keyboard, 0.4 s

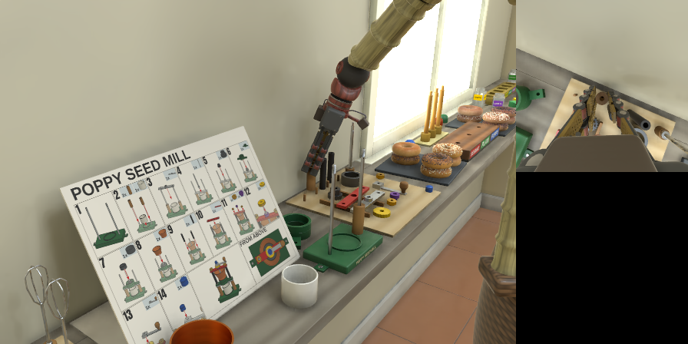R 146 478 1283, -34 94 8, 22 0 97, 24. Base. Camera 564, 0 36 93, 100 1 0

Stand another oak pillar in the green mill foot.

> r50 s34 q3 x6
